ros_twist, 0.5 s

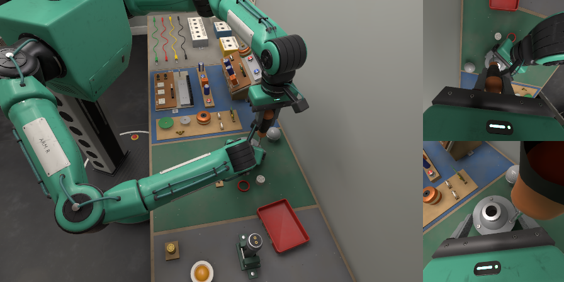R 674 -86 852, 2 70 -71, 100 -3 0, 98. L 710 -106 1014, 0 1 -100, -85 -53 0, 29. Base. Camera 709 -579 1497, -19 59 -78, 95 32 0

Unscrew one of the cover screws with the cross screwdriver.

right_twist: {linear: {x: 0.000, y: 0.000, z: 0.000}, angular: {x: 0.00, y: 0.00, z: 0.00}}
right_gripper: {position: 0.088}
left_twist: {linear: {x: -0.003, y: 0.000, z: -0.001}, angular: {x: 0.00, y: 0.02, z: -2.21}}
left_gripper: {position: 0.000}
cmd_vel: {linear: {x: 0.000, y: 0.000}, angular: {z: 0.000}}
